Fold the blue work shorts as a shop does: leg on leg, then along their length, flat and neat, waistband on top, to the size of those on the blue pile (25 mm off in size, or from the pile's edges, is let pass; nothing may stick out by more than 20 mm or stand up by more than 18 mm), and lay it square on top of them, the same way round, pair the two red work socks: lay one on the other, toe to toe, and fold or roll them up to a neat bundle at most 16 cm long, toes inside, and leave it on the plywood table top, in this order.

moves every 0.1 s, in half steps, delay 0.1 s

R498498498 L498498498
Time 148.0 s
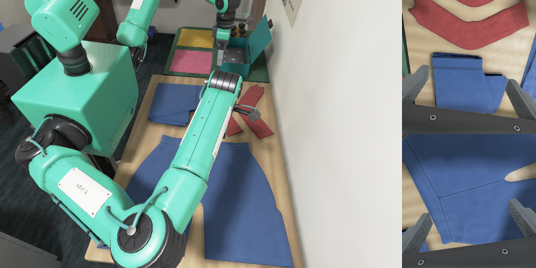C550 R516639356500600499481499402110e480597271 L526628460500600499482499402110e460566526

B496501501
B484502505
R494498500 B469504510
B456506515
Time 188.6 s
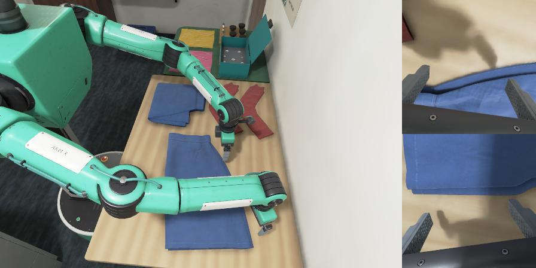C550 R550689313500600500470500595109e458617302 L529689384500600499501499400109e475626461

hold
hold
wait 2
R494498500
hold
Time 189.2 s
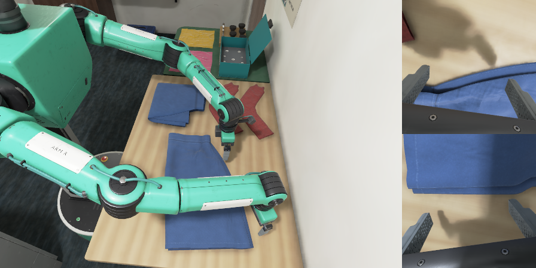C550 R550689313500600500470500595109e458617302 L529689384500600499501499400109e475626462

hold
hold
R496496506 L494496498502500500500
R494492510500502500497 L488492495
R491486514500504500500 L479486485
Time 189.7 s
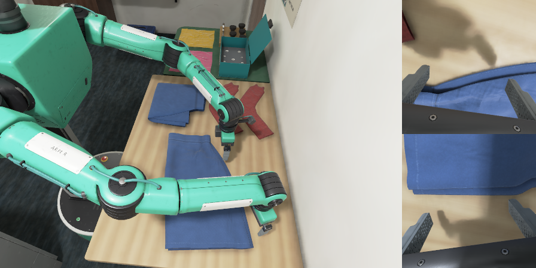C550 R549689313500600500470500595109e457617302 L529689384500600500501500400109e476626461

R489480517500506500495 L471480479500500500493
R485478523500506500500 L459476470
R483476527500508500495 L452474466500500500495
R481478529500508500500 L448476462e503490478
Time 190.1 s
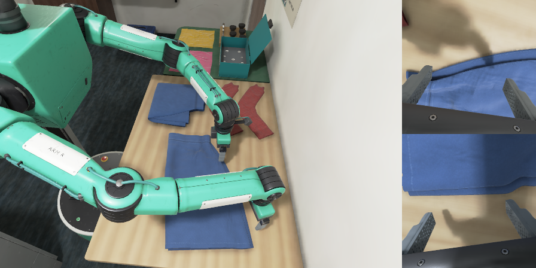C550 R548686316500600500473500596101e457616299 L523686380500600500501500400102e476626460

R479482531502510500496 L448480460500500500495
R477488531502510500500 L446486456
R477494531500508500495 L444494457500500500496
R476498533500508500500 L444498459
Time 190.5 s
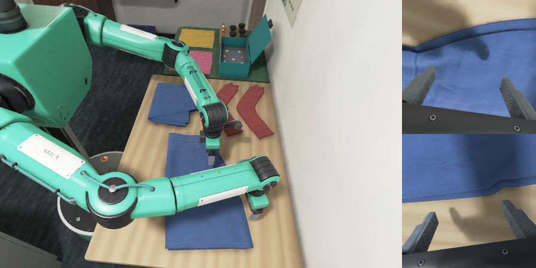C550 R544683322500600501480499598092e455614295 L513682371501600500501500400092e476624457

R474500535500508500495 L444500457500502500495
R472502533500508500500 L442502457
R472502533500508500495 L440502455500500502495
R472504533500508500500 L442504455
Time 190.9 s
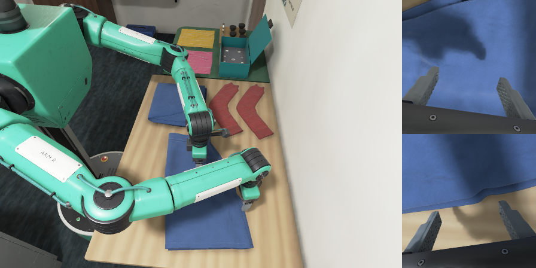C550 R539683329500600500486500599082e454614293 L501682361501600501500501400083e474626451

R474504535500508500495 L442504455498500500496e490508464
R473504531500510500500 L446508458e492502464
R475506529500510500495 L448508458500502500495e488506463
R477510527500508502500 L450510460
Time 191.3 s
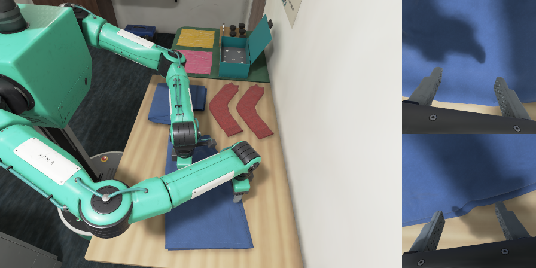C550 R534685335501600500492500600072e453615291 L489683352500600500500500400074e472628444

R481512525500508502500 L456512464500500500496
R485514521500506500500 L467518470
R491516514500504500497 L475522477
R492512510500504500500 L483520487
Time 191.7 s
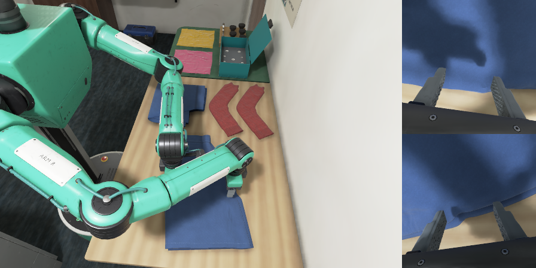C550 R530688340500600500498500600064e452617292 L480687343500600501500501400065e469631435

R494508508 L490514494
L494506498
hold
hold
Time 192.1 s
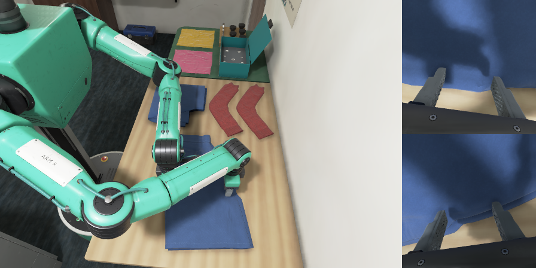C550 R530690341500600500500500600064e452618292 L478690341500600501500501400065e468632434

hold
hold
hold
R500498502
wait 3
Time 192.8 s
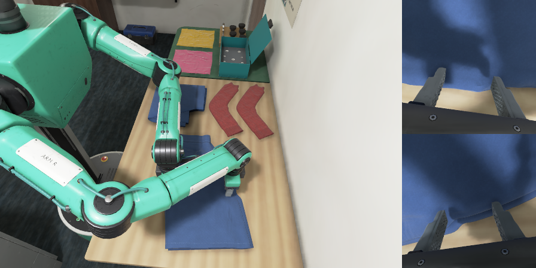C550 R530690341500600500500500600064e452618292 L478690341500600501500501400065e468632434

R498500502 L498502502
R496506500 L498508502
R494514500 L498516502
R494518500 L498520502498500500500
R494520502 L498520502
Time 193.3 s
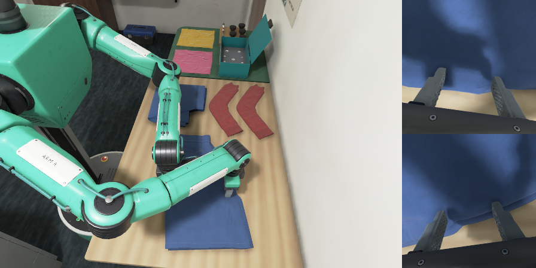C550 R530692341500600500500500600064e452619292 L478692341500600501500501400065e468633434

R494518502 L498518502
R496514502 L496514502
R498508500 L496508502
R498504500 L498504502500500500497
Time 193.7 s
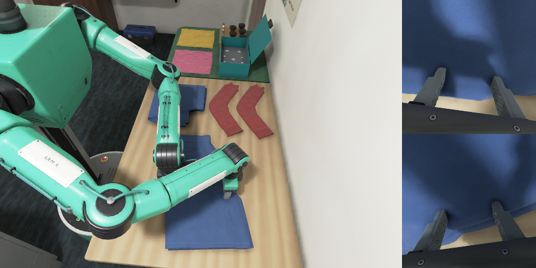C550 R529696341500600500500500600064e452621293 L478697341500600500500500400065e467636434

R498504502 L500504502500500500496
R498506502 L498506502500500500508
R498506502 L498506502
R498506502 L498504502
